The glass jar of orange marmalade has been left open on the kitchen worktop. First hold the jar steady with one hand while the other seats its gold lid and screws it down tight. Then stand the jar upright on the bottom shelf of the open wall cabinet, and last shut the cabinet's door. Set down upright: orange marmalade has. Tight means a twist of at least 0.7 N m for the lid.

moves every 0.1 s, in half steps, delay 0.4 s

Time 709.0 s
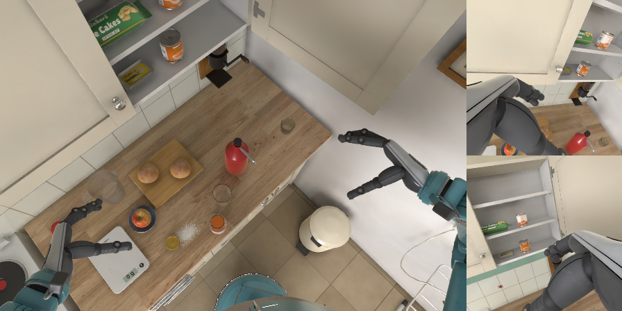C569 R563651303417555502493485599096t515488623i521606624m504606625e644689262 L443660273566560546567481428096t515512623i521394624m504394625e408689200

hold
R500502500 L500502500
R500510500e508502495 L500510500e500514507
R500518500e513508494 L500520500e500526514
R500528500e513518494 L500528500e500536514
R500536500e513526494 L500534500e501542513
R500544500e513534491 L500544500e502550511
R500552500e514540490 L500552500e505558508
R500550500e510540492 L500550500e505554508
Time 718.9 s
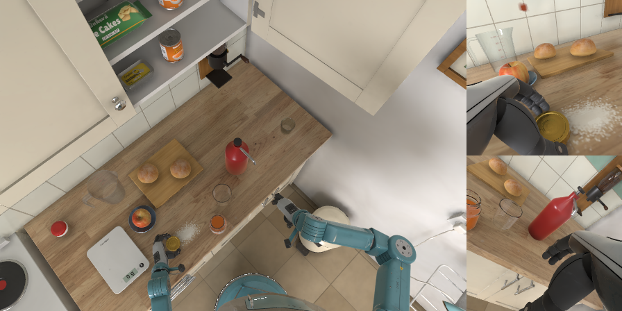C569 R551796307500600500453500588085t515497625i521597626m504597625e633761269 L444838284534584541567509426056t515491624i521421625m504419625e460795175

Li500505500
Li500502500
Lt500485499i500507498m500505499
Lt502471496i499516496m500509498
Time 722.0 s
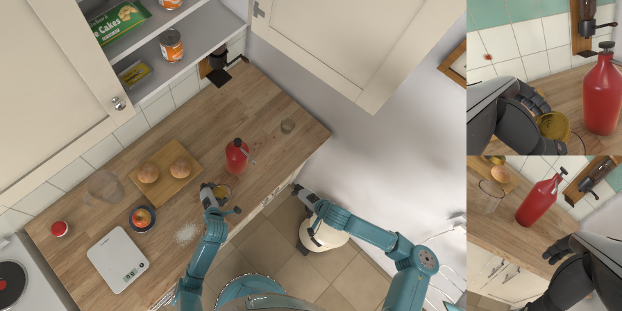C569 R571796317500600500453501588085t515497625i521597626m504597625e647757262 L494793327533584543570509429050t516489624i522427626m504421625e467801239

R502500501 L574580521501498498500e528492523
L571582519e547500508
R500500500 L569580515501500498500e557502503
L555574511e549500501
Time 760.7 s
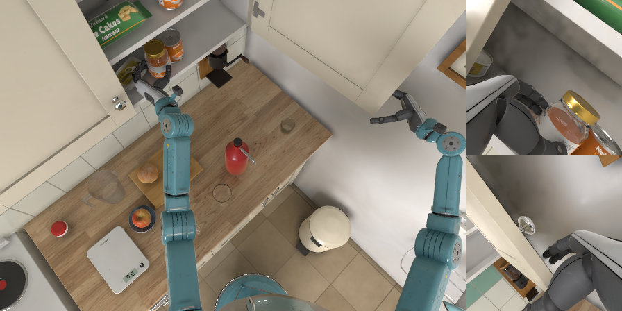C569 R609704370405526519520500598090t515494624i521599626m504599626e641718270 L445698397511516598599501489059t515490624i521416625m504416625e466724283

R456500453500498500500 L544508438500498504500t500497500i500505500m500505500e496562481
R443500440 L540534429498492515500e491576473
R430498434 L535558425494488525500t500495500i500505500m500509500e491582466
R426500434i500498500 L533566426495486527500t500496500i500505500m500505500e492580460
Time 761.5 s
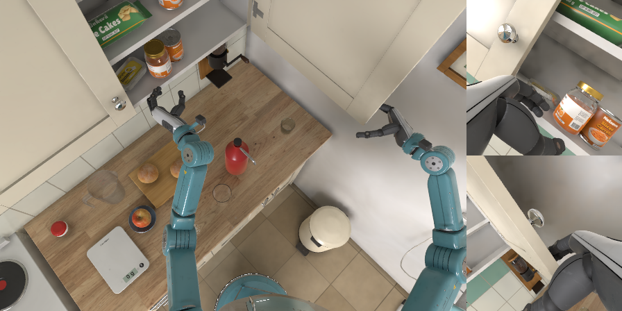C569 R596704357405526519520500598091t515494624i521600626m504600626e651725261 L457706376502520598599513495046t515484624i521422625m504424625e465745276

R417498452 L533564429493486526500t500497500i500506500m500504500e493548455
R416500456 L531562432494486525500t500496500i500506500m500505500
R414500460 L529556440495488523500i500506500m500504500
R412502463 L525548449496490521500t500493498i500505498m500502499
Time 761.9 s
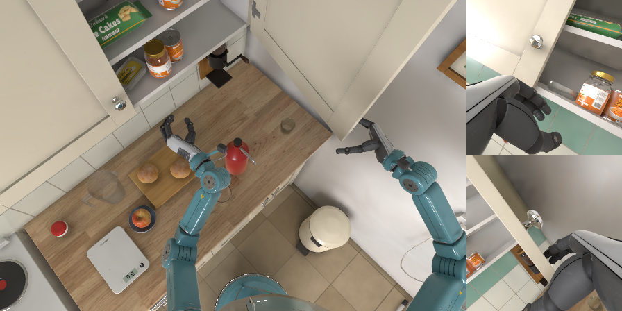C569 R580704344405526519520499598090t515494624i521599625m504600626e656725256 L464719360487523597595532505028t515474624i521430626m505431625e464760267

R411500469e458502537 L517534461498492515500t500499500i500502500m500501500
R410500474 L507518481t500493498i500505498m500502499
R409500475 Lt501485495i500511497m500506499
R407500479 Lt500502501i500499501m500500501
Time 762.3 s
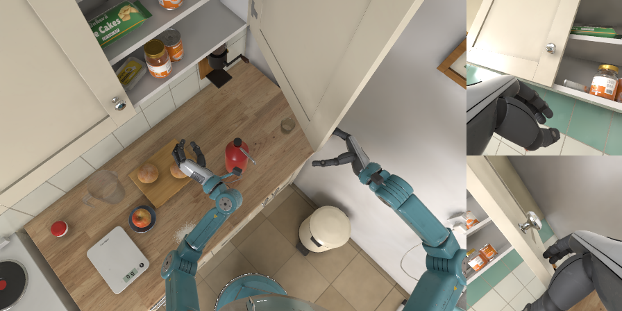C569 R562704335405526519519499598090t515494624i521599625m504600626e653726259 L469732347475523594587548511016t515469624i521438626m505437625e463769258

R406500483 L502500501t500500501i500499500m500499500
R408500489e426498538 Lt499509503i500493502m500498501
R407500493e424494535 Lt500505501
R405500497e417498530
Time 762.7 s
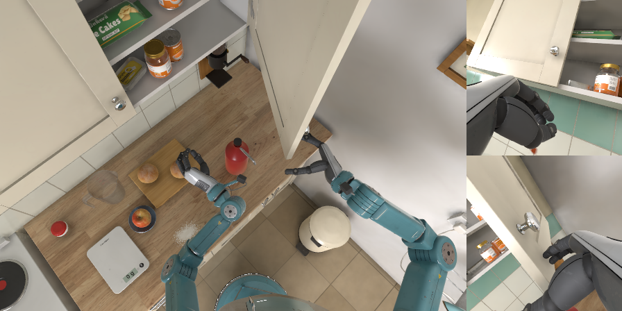C569 R543704330405526519519500598090t515494624i521599625m504600626e642728267 L471735343471522593584552514000t516458621i521446623m505441624e462772254

R405500501e415496526
R407500505e413494521
R406500509e414488516
R409500513
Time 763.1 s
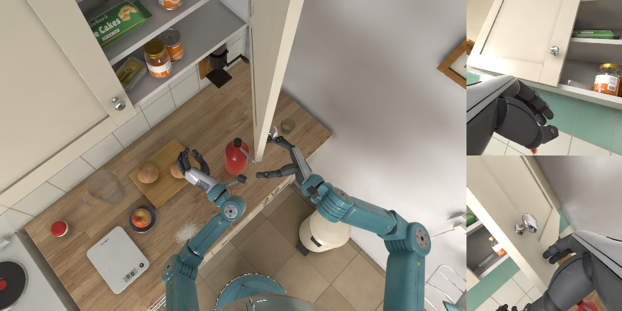C569 R523704327405526519519500598090t515494624i521599625m504600626e627728276 L471735343471523593584552514012t515466624i521439625m505439625e463772254

R408500518
R408500522e416474501
R411500524e429448500
R420500525e434442496
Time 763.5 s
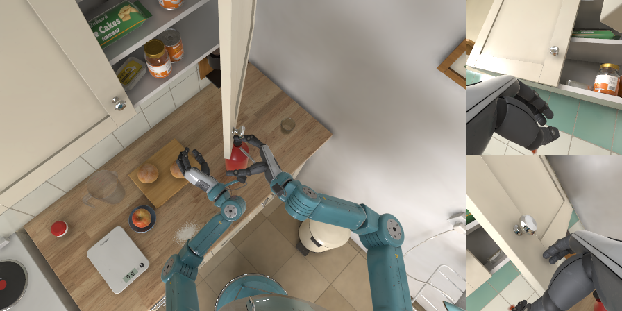C569 R503704329405526518519500598090t515494624i521599625m504600626e608726280 L471735343471523593584552513014t515467624i521439625m505439625e463772254

R432500525e440448490
R444500521e445452489
R462500516e459464490
R484500511
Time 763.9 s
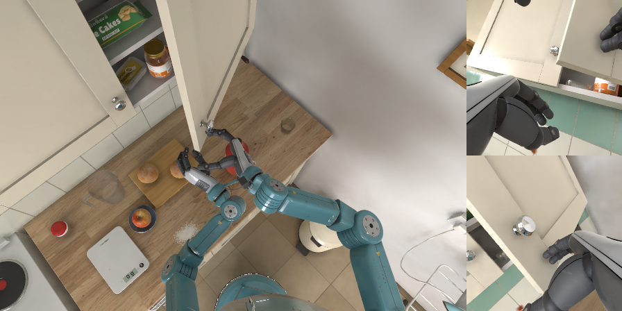C569 R484704333405526518519499598090t515494624i521599625m504600626e591720281 L471735343471523593584552513014t515467624i521439625m505439625e463772254

hold
hold
hold
hold
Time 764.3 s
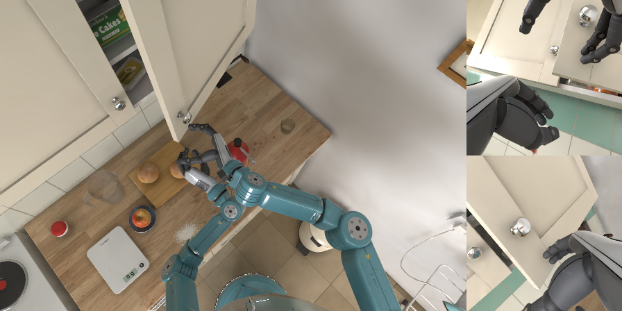C569 R473704337405526518519499598090t515494624i521599625m504600626e579710279 L471735343471522593584552514014t515467624i521439625m505439625e463772254

hold
hold
hold
hold
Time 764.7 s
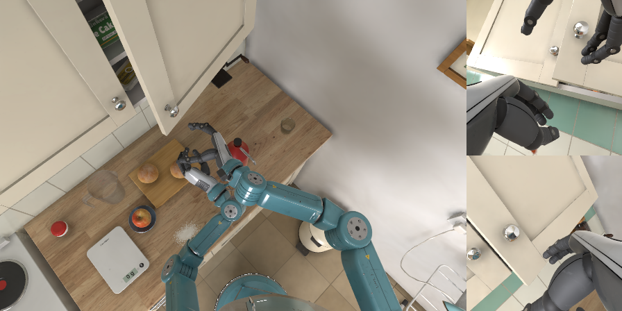C569 R473704337405526519519500598090t515494624i521599625m504600626e579710279 L471735343471523593584552513014t515467624i521439625m505439625e463772254

hold
R538498493500504500500t500501500m500499500e545486512
R578498485500508500500t500502500i500499500m500498500e586470517
R603500483500510500500t500505501i500497501m500499500e605474514 Le496498502
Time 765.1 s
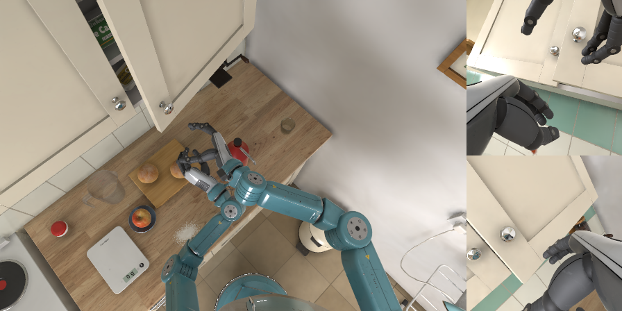C569 R473704337405526519519500598090t515494624i521599625m504600626e579710279 L471735343471523593584552513014t515467624i521439625m505439625e463772254

R605500479498510499500t500501500i500498500m500499500e602492508 L502496501499498502500
R604504478498512499500m500499500e599504501 L501486510492494509500
R603498480500512500500t500500499m500498500e599500494 L502468520488488516500
R605502479498510499500t500505501i500498501 L507460526483484523500
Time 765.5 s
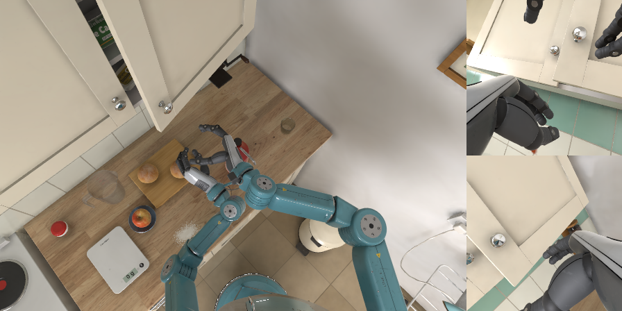C569 R483703336406526522523499597088t515496624i521598625m504599626e588707280 L471735343471522593584552513014t515467624i521439625m505439625e463772254

R608500479498510499500t500501500i500499500e592524485 L510452530479482525500
R607500480500510500500m500499500 L509450531478482527500
R604502481500510500500t500499500m500498500 L506450532478482527500
R600498480500510500500t500503500m500499500 L506448532480482528500
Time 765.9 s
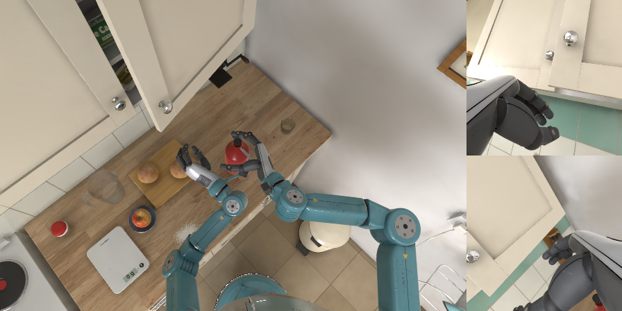C569 R505704332408526530531500595085t515497624i521596625m504597626e608706281 L471731346464526590579560515014t515467624i521439625m505439625e464769258

R593500481498510499500t500509501i500496501m500497500e577500464 L509450531480482528500e521444537
R579500484498508499500t500502500i500498500m500499500e567496465 L507450533480482528500
R565500487500506500500t500498500i501500500e554500468 L506450532478482527500
R538502493500504500500e532500480 L506454532478482527500
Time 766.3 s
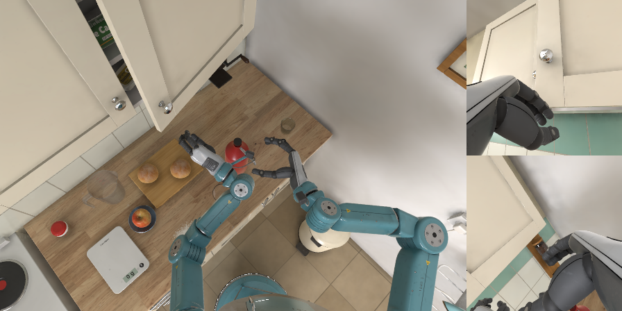C569 R528703328411525537538500592082t515498625i521595625m504596626e627711277 L472720352447530579563576514014t515467624i521439625m505439625e469761268

Ri500501500e509498494 L503454533481482526500
L481472533488490516500
L460492534
L447500531
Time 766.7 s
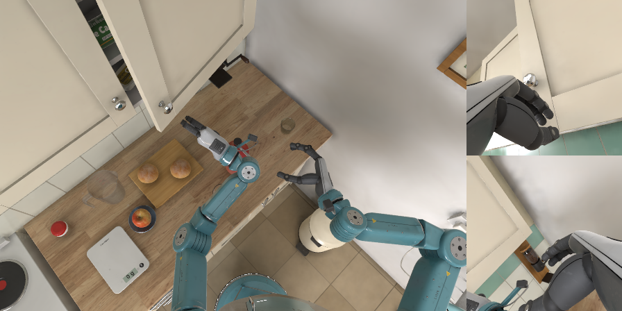C569 R543703324413526542543500590078t515501625i521594626m504594626e641711270 L473710358430529566545589509014t515467624i521439625m505439625e474749276

L445502527500504500500
L445504527500506500500
L447504528500506500500
L452502524500506500500
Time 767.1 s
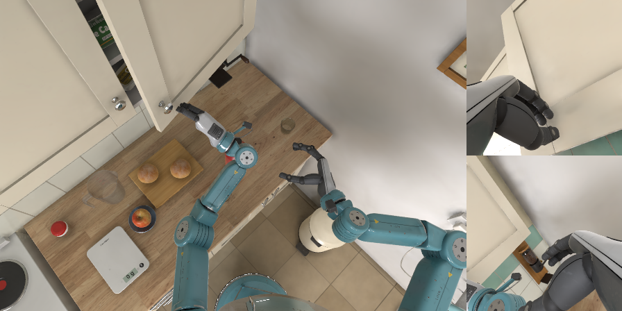C569 R544703325413526542544500590079t515500625i521594626m504594626e643711269 L468705365423526559536593504014t515467624i521439625m505439625e476741280

L457502520
L466502516500504500500
L475502510t500503500i500497500m500497500
L497504493500502500500t500504500i500496500m500496500
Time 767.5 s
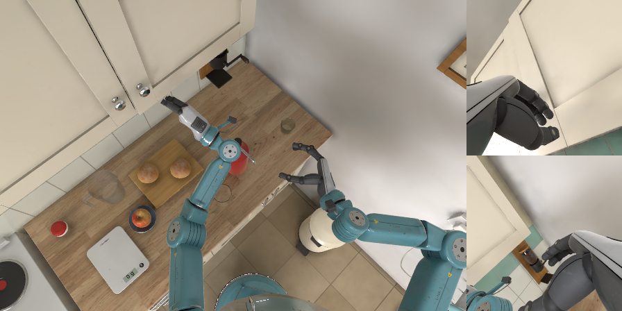C569 R544703325413526542544500590079t515500625i521594626m504594626e643711269 L456706371425526561536593503014t515467624i521439625m505439625e471740280

L523504474t500503500i500498500m500498500
L546504458t500507500i500494500m500494500
L554506449t500503500i500498500m500497500
L555506447t500507500i500493500m500493500
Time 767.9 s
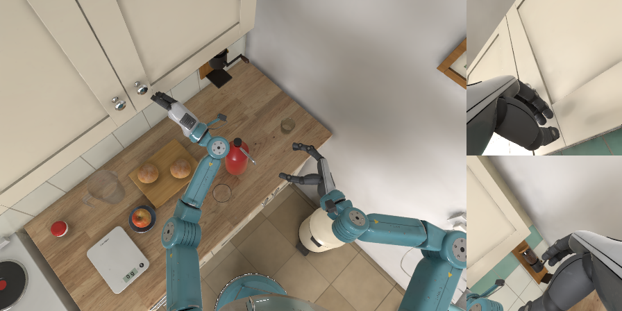C569 R544703325413526542544500590079t515500625i521594626m504594626e643711269 L450706374427526563536593503017t515469624i521437625m505437625e467739279

L554506449t500502500i500498500m500498500e506522490
L548506454t500507500i500493500m500494500
L538504462t500510500i500490500m500490500
L524502477t500511500i500489500m500489500
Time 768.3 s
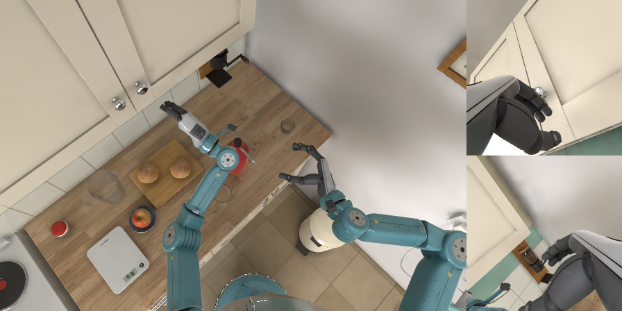C569 R544703324413526542544500590079t515500625i521594626m504594626e643711269 L459707365427526563536593502027t515474624i521433625m504432625e467745277

hold
hold
hold
hold
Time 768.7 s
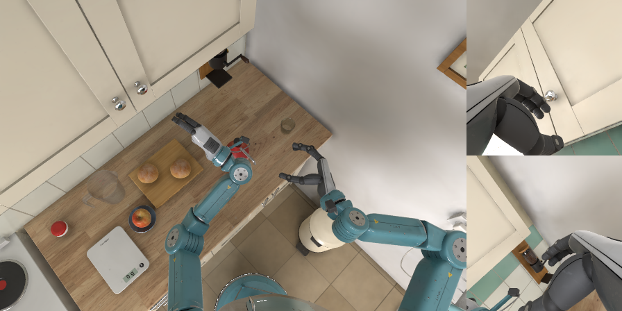C569 R544703324413526542544500590079t515500625i521594626m504594626e643711269 L469708355427526563536593502048t515485624i521421625m504421625e469750275

hold
hold
hold
hold
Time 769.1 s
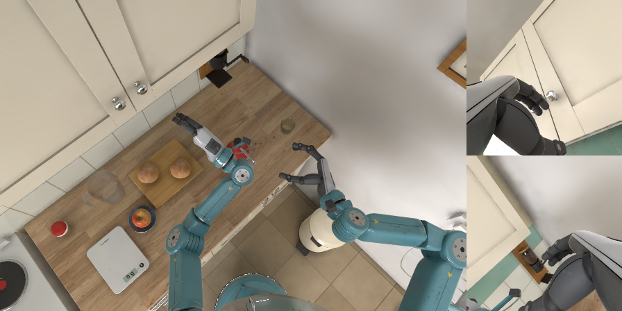C569 R544703325413526542544500590079t515500625i521594626m504594626e643711269 L469708355427526563536593502055t515488624i521418625m504418625e469750275

hold
hold
hold
hold
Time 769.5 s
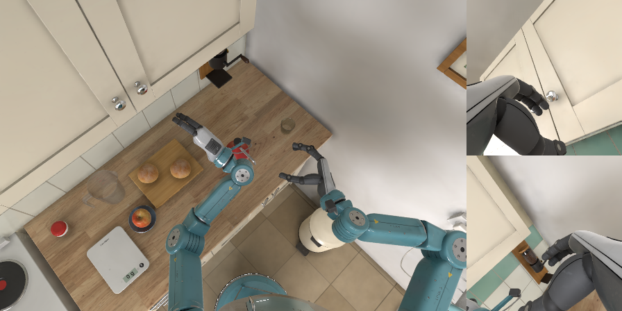C569 R544703325413526542544500590079t515500625i521594626m504594626e643711269 L469708355427526563536593502055t515488624i521418625m504418625e469750275

hold
hold
hold
hold
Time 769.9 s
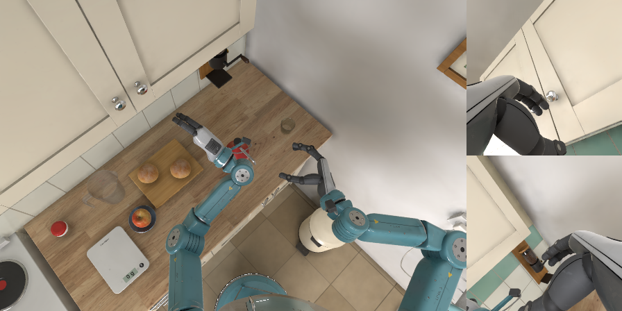C569 R544703325413526542544500590079t515500625i521594626m504594626e643711269 L469708355427526563536593502055t515488624i521418625m504418625e469750275

done
